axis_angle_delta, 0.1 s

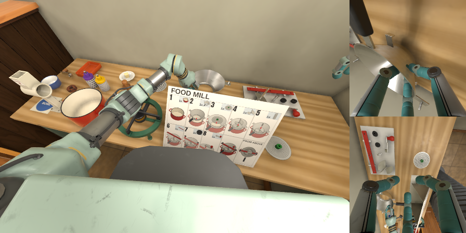R 440 -506 347, -1 0 -100, -82 57 0, 41, tips 0 -29 147, 25 14 146, -25 14 146. L 658 -80 63, 27 -50 -82, -40 72 -57, 0, tips 0 10 146, 5 -2 145, -4 -3 146. Base. Head 4 57. Camera 97 2 595, 54 4 -84, 7 -100 0

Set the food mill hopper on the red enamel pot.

right position: 0.0 0.0 0.0; gripper: 4.1; thumb: 0.0 0.0 0.0; index: 0.0 0.0 0.0; middle: 0.0 0.0 0.0
left position: 0.0 -0.1 0.2; rotation: -0.91 -0.40 -0.04 0.1; gripper: 3.4; thumb: 0.0 -2.5 -1.7; index: -3.1 1.7 -2.8; middle: 3.1 1.8 -3.0
base: 0.0 0.0 0.0
